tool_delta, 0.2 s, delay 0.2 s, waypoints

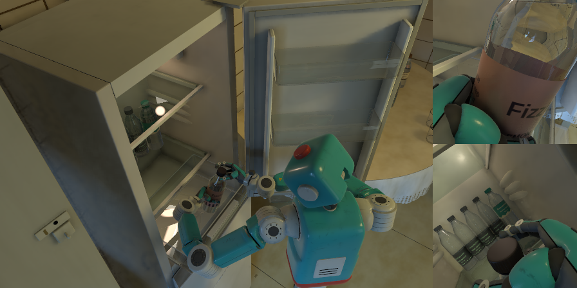R -50 879 785, -98 -8 -19, -19 -5 98, 47, tips 10 2 82, 16 59 83, 4 60 82, -7 27 43, -14 26 39. L -69 1006 788, 81 55 21, 21 7 -98, 46, tips 8 -3 82, 12 -61 83, 3 -57 84, -9 -60 81, -18 -60 72. Camera 2143, -5 69 72, 100 7 0

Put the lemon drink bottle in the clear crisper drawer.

R500500501500500500493t500505500i500496500m500495500r501499501l500500500 L500500499500499500485t502455484i501515501m500517496r501510499l501503501
